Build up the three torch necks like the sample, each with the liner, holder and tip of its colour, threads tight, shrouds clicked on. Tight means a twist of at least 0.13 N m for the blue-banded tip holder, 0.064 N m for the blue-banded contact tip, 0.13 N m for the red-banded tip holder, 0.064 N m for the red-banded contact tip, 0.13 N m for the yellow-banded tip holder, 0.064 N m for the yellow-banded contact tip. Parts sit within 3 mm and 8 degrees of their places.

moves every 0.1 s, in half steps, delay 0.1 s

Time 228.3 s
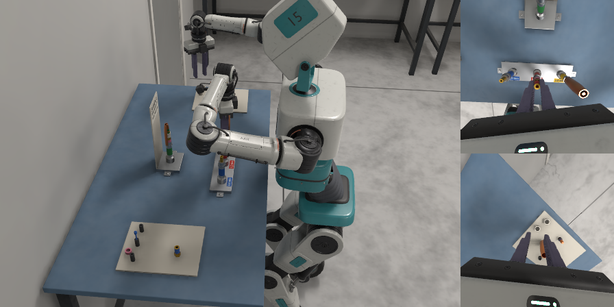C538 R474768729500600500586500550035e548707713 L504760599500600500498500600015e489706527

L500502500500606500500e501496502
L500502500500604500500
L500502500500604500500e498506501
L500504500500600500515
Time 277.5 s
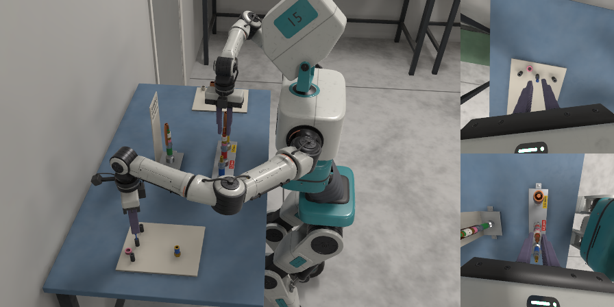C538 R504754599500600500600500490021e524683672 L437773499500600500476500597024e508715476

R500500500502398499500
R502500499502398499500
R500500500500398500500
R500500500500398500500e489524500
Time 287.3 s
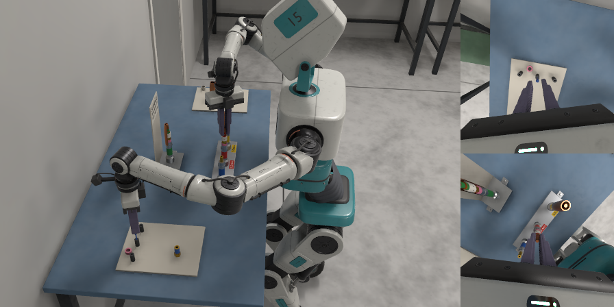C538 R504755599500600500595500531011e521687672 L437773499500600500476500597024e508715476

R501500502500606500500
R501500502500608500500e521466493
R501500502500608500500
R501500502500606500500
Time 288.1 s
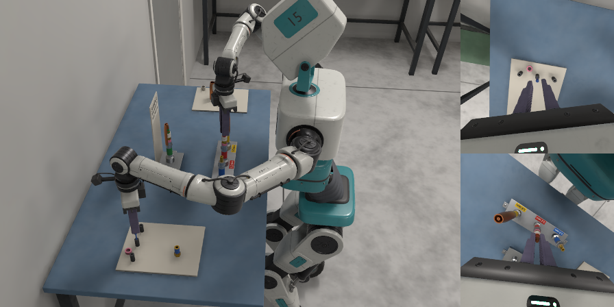C538 R504755599500600500524499403011e530673668 L437773499500600500476500597024e508715476

R498500501503606501500
R500500500502608499500
R500500500500608500500e533464472
R500500500500604500515
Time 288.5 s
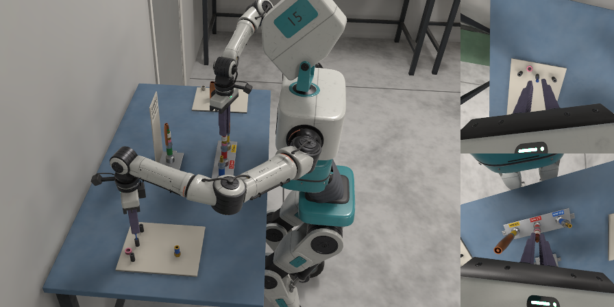C538 R504755599500600500445500416011e536665664 L437773499500600500476500597024e508715476

R500500500500588500512
R500500500500568500500
R500500500500538500500
hold
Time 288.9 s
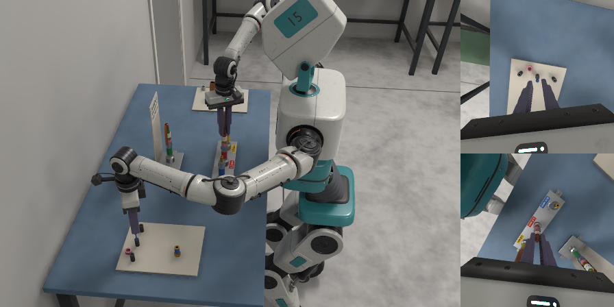C538 R504755599500600500405500469023e542659658 L437773499500600500476500597024e508715476

hold
hold
R500500500500500500500
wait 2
R500478500500486500500
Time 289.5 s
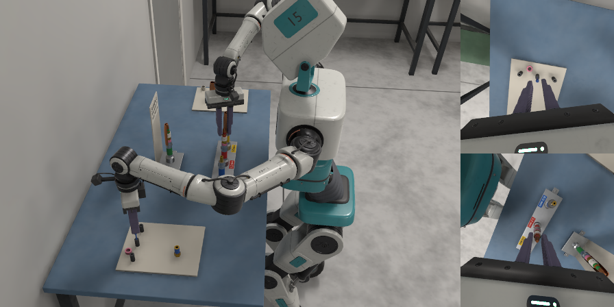C538 R504755599500600500403500474023e542659657 L437773499500600500476500597024e508715476

R501454502500474500500
R500438509500466500500
R500434520500460500517
R502452548500458500500
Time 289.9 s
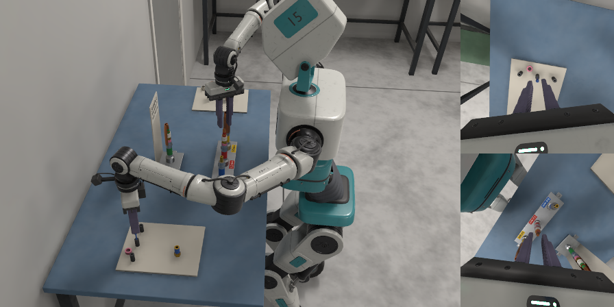C538 R504745601500600500411500454023e544659661 L437773499500600500476500597024e508715476

R503478575502458499500
R504502592502458499500
R503516599500458500500e523528586
R503524604500458500500
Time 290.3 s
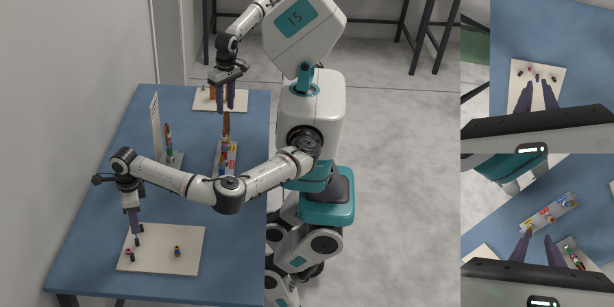C538 R504741618500600500431499428040e547662676 L437773499500600500476500597024e508715476

R505524603502458499500
R504526601502460499500
R502524602502460499500
R502524602502458499500
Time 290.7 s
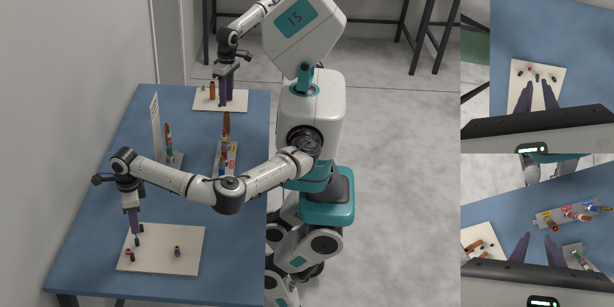C538 R505746641500600499457499410040e553671696 L437773499500600500476500597024e508715476

R504526601503458501500e543550562
R504526601503458501500e546550554
R504524601502458499500e546554549
R502524602502458499500e544556544
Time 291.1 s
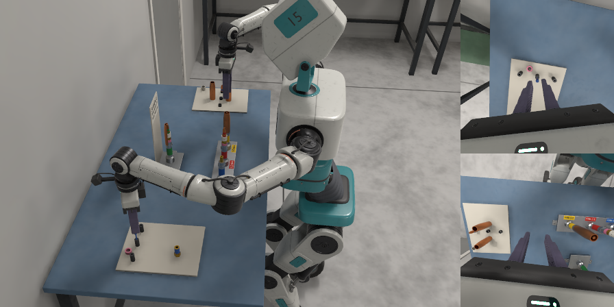C538 R506752663500600499488499401040e563684710 L437773499500600500476500597024e508715476

R502524602502458499500e546554539
R502524602502458499500e542550529
R502524602502458499500e539546524
R502524602503458501500e538544520
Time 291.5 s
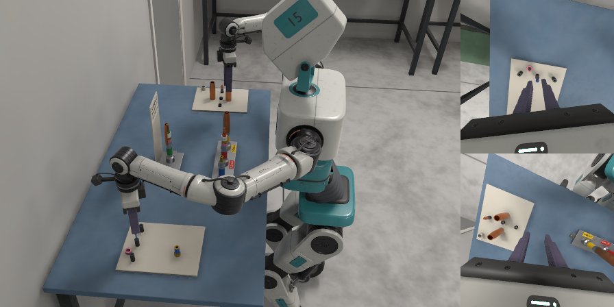C538 R507758686500600499520499402040e572696719 L437773499500600500476500597024e508715476

R502524602501458502500e533540516
R503524599502458499500
R501524594503458501500
R501520574503460501500
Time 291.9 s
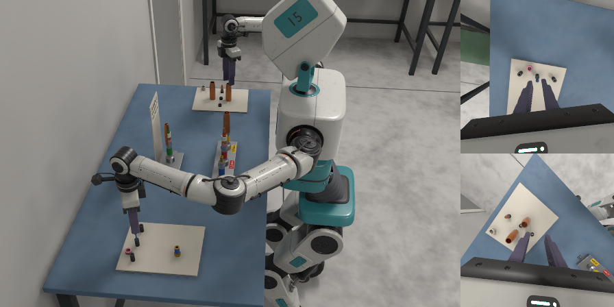C538 R507763708500600499551499414040e580706723 L437773499500600500476500597024e508715476

R501514550503464501500
R498510525503474501500
R499510507502484499500
R498504501500492500500
